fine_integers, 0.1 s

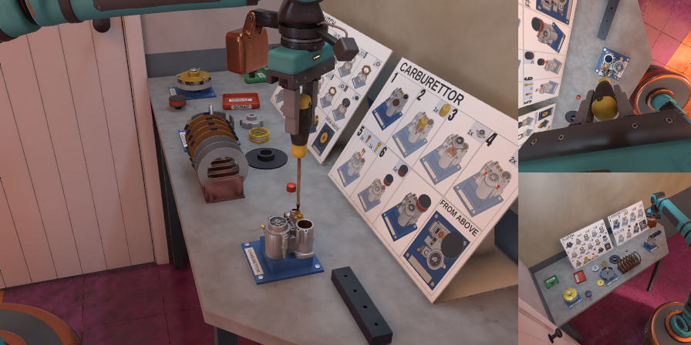R 741 -144 260, 1 0 -100, -78 -63 -1, 33. Camera 527 -830 581, 18 85 -50, 98 -21 0
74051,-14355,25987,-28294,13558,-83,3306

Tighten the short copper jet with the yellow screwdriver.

74076,-14291,25856,-25116,18825,-76,2346
